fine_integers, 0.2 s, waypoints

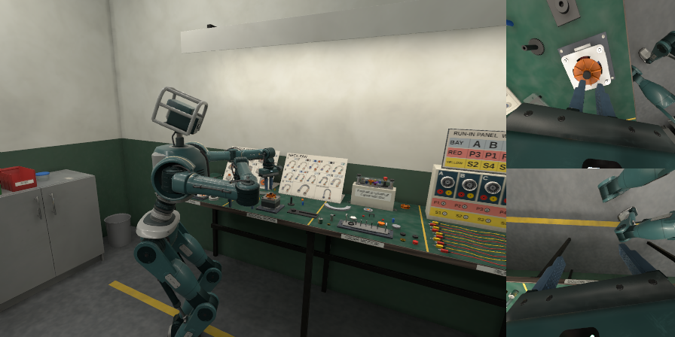R 319 -41 127, 2 0 -100, -97 26 -2, 100. L 480 244 126, 3 -1 -100, -87 -48 -2, 20. Base. Camera 315 -1285 611, 5 97 -23, 100 -4 2
31942,-4093,12654,-19099,24798,-217,9960,48040,24371,12595,-27020,15923,-448,1977,0,0,0

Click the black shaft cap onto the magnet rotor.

31918,-4062,12672,-19098,24796,-229,9960,43976,26473,12946,-27042,15917,-422,1977,2,1,0
